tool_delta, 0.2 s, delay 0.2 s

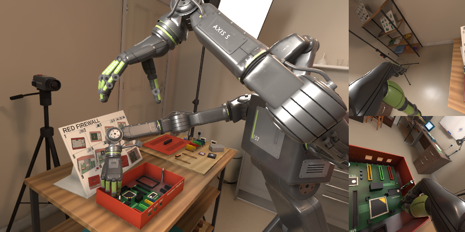R -170 518 724, 0 100 -1, 25 -1 -97, 0, tips 14 41 124, 23 47 125, 6 49 124, -10 41 63, -22 40 57. L -85 90 478, 0 100 0, 97 0 24, 96, tips 15 12 123, 21 -106 124, 4 -106 125, -13 -107 122, -28 -104 102. Base. Camera 568, 3 25 97, 99 -11 0

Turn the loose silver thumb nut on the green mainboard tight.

R502498506501500545500t502510497i500500500m500498499r500501499l501500499 L500500500500500500500 B500500500
